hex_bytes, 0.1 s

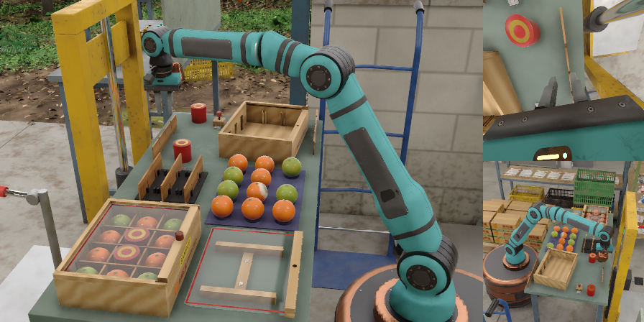R -259 641 1612, 0 100 -1, -100 0 9, 26. Base. Camera 1570, -1 46 89, 100 2 0

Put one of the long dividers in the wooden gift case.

7DB8138908017F582DC3D800800800
